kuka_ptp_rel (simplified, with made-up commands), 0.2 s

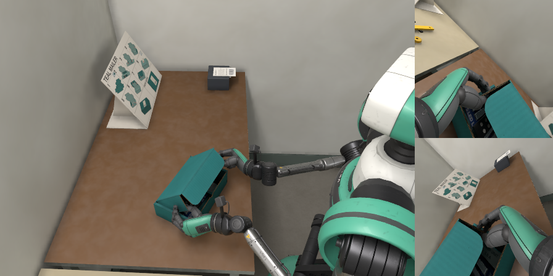R joints 8 22 -41 108 -45 -61 158, 524 -99 110, 85 43 -29, 40 -90 -16, 1, tips 16 39 123, 26 54 126, 6 56 124, -10 43 56, -22 42 51. L joints -3 12 -24 109 -44 -47 144, 529 132 105, 84 -45 -30, -42 -89 16, 1, tips 15 -40 123, 26 -54 125, 10 -57 125, -10 -43 56, -22 -42 51. Torso joints 315. Base. Camera 148 605 1028, 35 -61 -71, -88 -48 -2

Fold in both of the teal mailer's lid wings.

R: PTP_REL {A1 -0.08, A2 0.08, A3 0.08, A4 0.31, A5 0.12, A6 -0.11, A7 -0.18}
R: GRIP(0.0)
R: SET_thumb({thumb_x -3.2, thumb_y -17.5, thumb_z 7.1})
R: SET_index({index_x 2.6, index_y 13.5, index_z 5.7})
R: SET_middle({middle_x 0.9, middle_y 8.6, middle_z 3.7})
L: PTP_REL {A1 -0.05, A2 0.01, A3 0.00, A4 0.07, A5 -0.04, A6 -0.01, A7 0.01}
L: GRIP(0.0)
